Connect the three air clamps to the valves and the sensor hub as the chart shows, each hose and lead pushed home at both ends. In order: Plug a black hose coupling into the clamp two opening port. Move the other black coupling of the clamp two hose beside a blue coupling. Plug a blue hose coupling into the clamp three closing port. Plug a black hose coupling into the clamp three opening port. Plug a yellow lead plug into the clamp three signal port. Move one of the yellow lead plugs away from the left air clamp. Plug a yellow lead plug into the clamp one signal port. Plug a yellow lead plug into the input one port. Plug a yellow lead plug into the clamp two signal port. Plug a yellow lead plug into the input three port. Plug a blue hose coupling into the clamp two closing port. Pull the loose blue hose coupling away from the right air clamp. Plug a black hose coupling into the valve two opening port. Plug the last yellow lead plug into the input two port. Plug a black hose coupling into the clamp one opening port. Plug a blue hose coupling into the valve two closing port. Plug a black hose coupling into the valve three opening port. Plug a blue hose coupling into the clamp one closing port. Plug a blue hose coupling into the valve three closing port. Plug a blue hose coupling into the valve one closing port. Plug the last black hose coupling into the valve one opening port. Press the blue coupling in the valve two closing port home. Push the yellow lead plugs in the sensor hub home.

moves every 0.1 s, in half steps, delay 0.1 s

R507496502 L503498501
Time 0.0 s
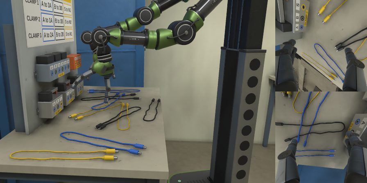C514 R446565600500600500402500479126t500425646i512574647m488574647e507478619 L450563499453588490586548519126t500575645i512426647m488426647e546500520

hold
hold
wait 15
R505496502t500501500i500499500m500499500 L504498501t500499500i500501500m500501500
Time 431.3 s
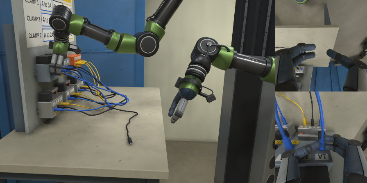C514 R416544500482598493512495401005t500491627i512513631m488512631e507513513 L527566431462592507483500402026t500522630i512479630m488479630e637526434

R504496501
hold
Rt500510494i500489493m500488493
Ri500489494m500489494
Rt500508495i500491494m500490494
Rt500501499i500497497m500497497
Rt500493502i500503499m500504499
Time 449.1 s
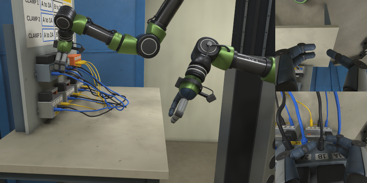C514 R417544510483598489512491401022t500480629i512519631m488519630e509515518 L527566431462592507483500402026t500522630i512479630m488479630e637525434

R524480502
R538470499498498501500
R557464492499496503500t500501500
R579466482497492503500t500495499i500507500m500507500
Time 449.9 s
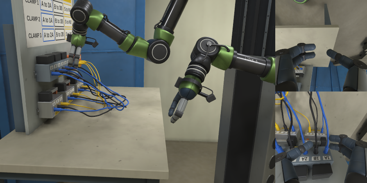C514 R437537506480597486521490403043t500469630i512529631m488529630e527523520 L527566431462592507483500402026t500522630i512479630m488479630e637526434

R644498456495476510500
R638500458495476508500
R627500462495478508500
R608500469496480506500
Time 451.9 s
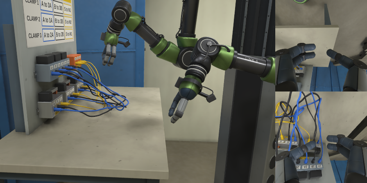C514 R461535519478596480534489407025t500479629i512521631m488520631e549528528 L527566431462592507483500402026t500522630i512479630m488479630e637526434

R439492642505516496500i500499500
R439490642505516496500i500501501
R439490642502516495500
R437492642502514495500
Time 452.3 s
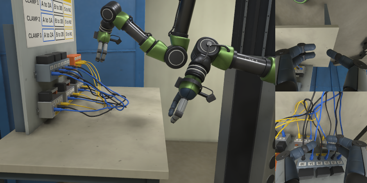C514 R451534542480597484526489404022t500480629i512519630m488519631e537526531 L527566431462592507483500402026t500522630i512479630m488479630e637526434

R437492642503514497500
R437492642503516497500
R438490640503516497500
R439492635503516497500
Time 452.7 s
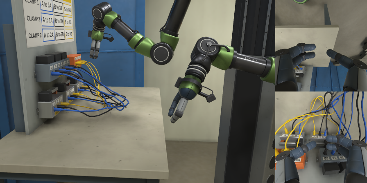C514 R440533565481597486517489402023t500480629i512519630m488519631e523522538 L527566431462592507483500402026t500522630i512479630m488479630e637526434

R441496624503514497500
R444506603503512497500
R448516579
R454524549502506499500
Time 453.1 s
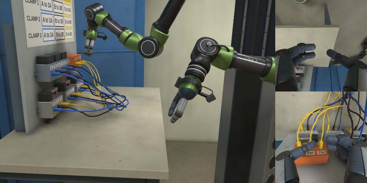C514 R430534585483598488510489401023t500480629i512519630m488519631e512515547 L527566431462592507483500402026t500522630i512479630m488479630e637526434

R463526526
R474524510
R484518502
hold
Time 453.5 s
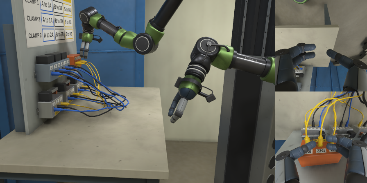C514 R424538590483598488508490401023t500480629i512519630m488519631e509513548 L527566431462592507483500402026t500522630i512479630m488479630e637525434

hold
hold
R502498499
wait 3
R502500499
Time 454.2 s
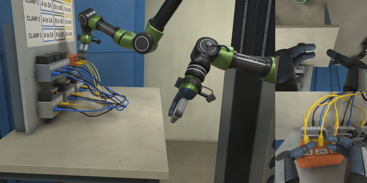C514 R423539590483598489508490401023t500480629i512519630m488519631e509513548 L527566431462592507483500402026t500522630i512479630m488479630e637526434

R502506499
R500512500
R498516501
R497518499
R497518499
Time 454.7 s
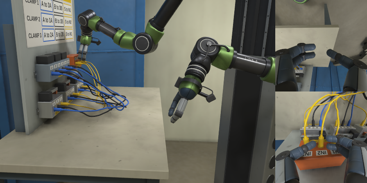C514 R422541590483598489508490401023t500480629i512519630m488519631e509513548 L527566431462592507483500402026t500522630i512479630m488479630e637526434

R497516499
R500512500
hold
R502504499
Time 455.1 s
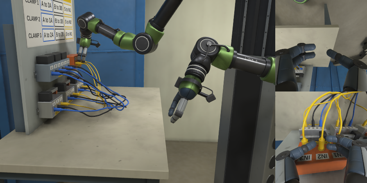C514 R421544590483598489508490401022t500480629i512519630m488519631e509513548 L527566431462592507483500402026t500522630i512479630m488479630e637525434

hold
Rt500503501i500496500m500496500
R503502501t500504501i500495500m500495500
Rt500504501m500495500
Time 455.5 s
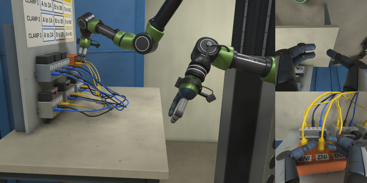C514 R421544590483598489508490401017t500483629i512517630m488517631e509513548 L527566431462592507483500402026t500522630i512479630m488479630e637526434

Rt500504500i500495500m500495500
Rt500504500i500495500m500495500
Rt500504501i500501500m500495500
Rt500502501i500501500m500500499
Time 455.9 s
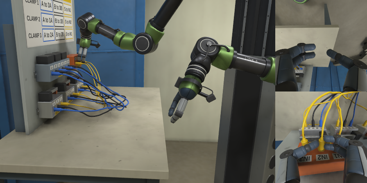C514 R421544590483598489508490401009t500487630i512514631m488513631e509513548 L527566431462592507483500402026t500522630i512479630m488479630e637526434

Rt500505496i500495497m500496497
Rt500511491i500489495m500491494
Rt500515487i500486492m500486492
Rt500513490
Rt500512492i500486492
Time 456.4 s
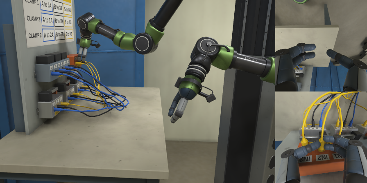C514 R421544590483598488508490401006t500491626i512513630m488513630e509513548 L527566431462592507483500402026t500522630i512479630m488479630e637526434

Rt500512493m500486492
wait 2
R500498500
R496498499
R491498499
R485498501
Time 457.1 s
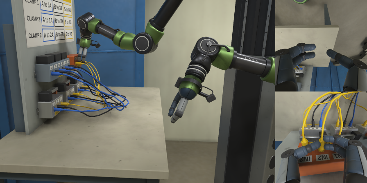C514 R421544590483598488508490401006t500491626i512513631m488513630e509513548 L528566431462592507483500402026t500522630i512479630m488479630e637526434

R483498500
R481498501t500511494
hold
Rt500512492
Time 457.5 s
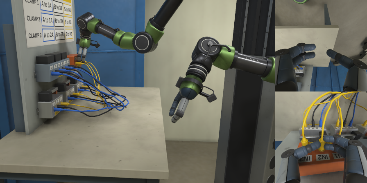C514 R421544590483598488508489401005t500491626i512513631m488513631e508512548 L528566431462592507482500402026t500522630i512479630m488479630e637526434

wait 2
R487498500
R494498500
R497500499
R502500499
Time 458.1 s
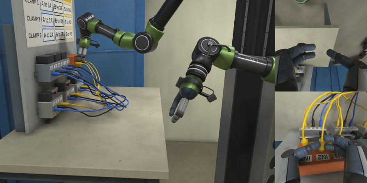C514 R421544590483598488508490401005t500491626i512513631m488513631e508513548 L528566431462592507483500402026t500522630i512479630m488479630e637526434

hold
R502500499
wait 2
R504500499
R506500498
hold
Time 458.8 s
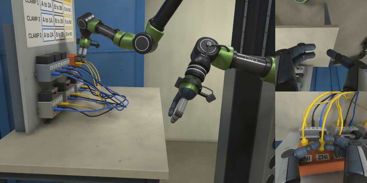C514 R421544590483598489508490401005t500491626i512513631m488513631e509513548 L527566431462592507483500402026t500522630i512479630m488479630e637526434

R510502498
hold
hold
hold
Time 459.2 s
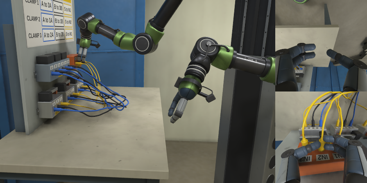C514 R421544590482598489508490401005t500491626i512513631m488513631e509514548 L527566431462592507483500402026t500522630i512479630m488479630e637525434

R504496499500500500500
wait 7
Rm500486492
Rt500510493i500489493m500488493
Rt500502499i500496497m500496497
Rt500492502i500504499m500503499
Rt500490503i500506500m500506500
Rt500488504i500507500m500507501
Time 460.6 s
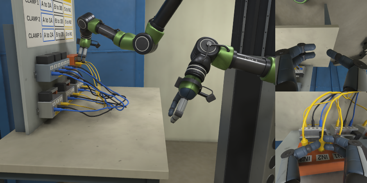C514 R422544590483598488508490401009t500488627i512514630m488514630e509513548 L527566431462592507483500402026t500522630i512479630m488479630e637525434

Rt500493502i500504500m500505501
Rm500502500
hold
R501500502
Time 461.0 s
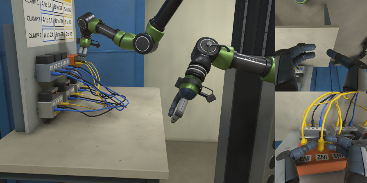C514 R422544590482598489508490401021t500481629i512519630m488519630e509513548 L527566431462592507483500402026t500522630i512479630m488479630e637526434

Rt500498501
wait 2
R504498501
R511496500500500500500t500497502
R521488499
R533476498
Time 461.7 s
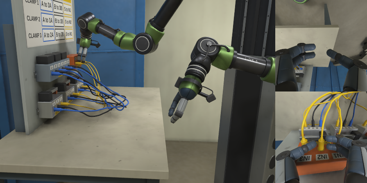C514 R422544590482598489508490401022t500480629i512519630m488519630e510514548 L527566431462592507483500402026t500522630i512479630m488479630e637526434

R556466497501502502500
R583462493501504504500t500500499i500501500m500501500
R613468489503508508500t500492499i500510500m500509500
R638478486505510509500t500490499i500512500m500512500
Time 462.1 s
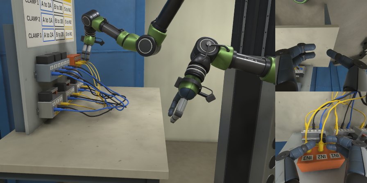C514 R431539590481598490506491401024t500478630i512519630m488520630e518518546 L527566431462592507482500402026t500522630i512479630m488479630e637525434

R655488486506512511500m500510500
R665494485506514511500
R660496484504514511500
R648498486505512509500
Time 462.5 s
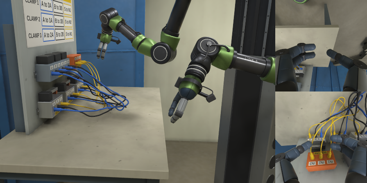C514 R455537588474596495500495400045t500468630i512530630m488530631e539526538 L527566431462592507483500402026t500522630i512479630m488479630e637526434

R621498488505510507500
R590498491504508505500
R556498495
R529500498
